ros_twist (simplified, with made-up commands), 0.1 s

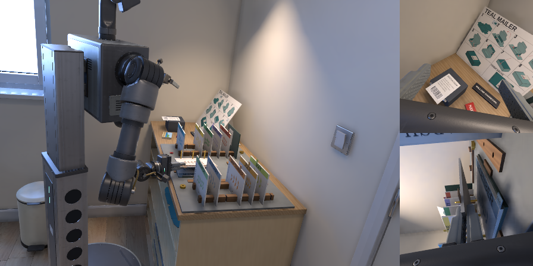R 347 -162 57, 99 -8 -6, -7 -14 -99, 4. L 584 342 320, 85 20 -49, 24 -97 2, 110. Base. Camera -417 -1123 652, 62 71 -33, 77 -62 12

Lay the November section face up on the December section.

right_twist: {linear: {x: 0.000, y: 0.000, z: 0.000}, angular: {x: -0.08, y: -0.03, z: -0.01}}
right_gripper: {position: 0.018}
left_twist: {linear: {x: 0.000, y: 0.000, z: 0.000}, angular: {x: 0.00, y: 0.00, z: 0.00}}
left_gripper: {position: 0.110}
cmd_vel: {linear: {x: 0.000, y: 0.000}, angular: {z: 0.00}}
